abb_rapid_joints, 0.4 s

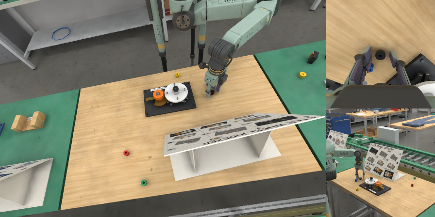R joints -76 97 82 130 80 92 89, 586 64 24, 0 0 -100, 59 -81 0, 47. Torso joints 608. Base. Camera 1009 -138 674, -50 -6 -86, 13 98 -14
MoveAbsJ [-75.6,96.6,82.1,129.7,80.1,91.7,89.3], vmax, fine, tool0;
g_MoveTo 47.2;
Set_torso [607.7];
Set_base [0.0,0.0,0.0];

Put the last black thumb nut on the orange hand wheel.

MoveAbsJ [-75.6,96.7,82.0,129.8,79.9,91.7,89.1], vmax, fine, tool0;
g_MoveTo 0.0;
